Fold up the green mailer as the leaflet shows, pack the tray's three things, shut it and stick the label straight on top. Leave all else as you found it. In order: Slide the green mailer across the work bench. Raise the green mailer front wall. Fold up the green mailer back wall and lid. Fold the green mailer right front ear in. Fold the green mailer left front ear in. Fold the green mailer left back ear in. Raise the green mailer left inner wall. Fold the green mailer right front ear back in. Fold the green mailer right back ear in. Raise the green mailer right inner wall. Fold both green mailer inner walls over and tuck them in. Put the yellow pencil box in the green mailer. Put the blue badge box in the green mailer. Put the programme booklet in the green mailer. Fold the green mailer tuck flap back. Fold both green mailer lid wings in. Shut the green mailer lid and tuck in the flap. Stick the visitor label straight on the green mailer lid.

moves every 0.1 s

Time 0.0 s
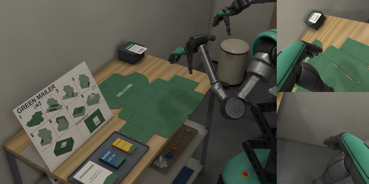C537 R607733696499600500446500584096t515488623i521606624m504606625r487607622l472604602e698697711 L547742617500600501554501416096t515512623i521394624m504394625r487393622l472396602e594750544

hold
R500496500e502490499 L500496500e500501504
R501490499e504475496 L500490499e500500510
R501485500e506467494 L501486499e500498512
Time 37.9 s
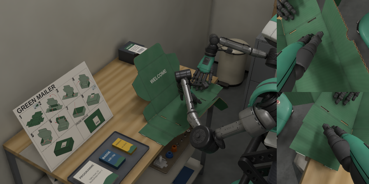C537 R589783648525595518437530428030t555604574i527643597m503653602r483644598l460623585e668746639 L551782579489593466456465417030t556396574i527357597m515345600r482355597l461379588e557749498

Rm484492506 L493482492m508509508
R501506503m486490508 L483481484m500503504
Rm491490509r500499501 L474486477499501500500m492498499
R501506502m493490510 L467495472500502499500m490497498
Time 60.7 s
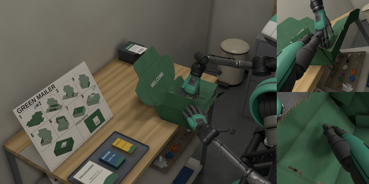C537 R560785607502596529452526416030t555604574i526643597m504654601r483645597l460623585e647751629 L557775539494591542513542410030t556396574i527357596m503345600r482355597l461380588e616756437

L500500502500501500500m502500500
Rm504474522 L494503485500497500500
L489506471500494500500e525491493
L488513462500492499500m502500501e533489494
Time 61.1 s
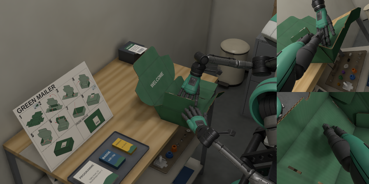C537 R560785607502596529452526416030t555604574i526643597m504654601r483645597l460623585e647751629 L555775534492590542516543411030t556396574i527357596m505345599r482355597l461380588e620754436

Rm504473521 L488519458498493499500e532489495
L493518455496501499500m501502502
L500511457494511499500m500502503
L507501464492518499500m499501501
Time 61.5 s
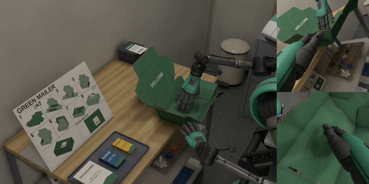C537 R560785607502596529452526416030t555604574i526643597m504653602r483645597l460623585e647751629 L553781515493592538516539409030t556396574i527357596m506346602r482355597l461379588e628749433

L510494474493520499500
L507494487495513500500
L502498496m499500500
Lm499501500
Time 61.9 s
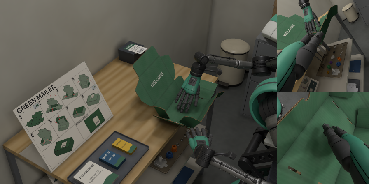C537 R560785607502596529452526416030t555604574i526643597m504653602r483645597l460623585e647751629 L557779508500595533498533406028t556396574i527357596m505349605r482355597l461379588e624745429

L499501501500500499500
hold
L499500501m500495494
hold
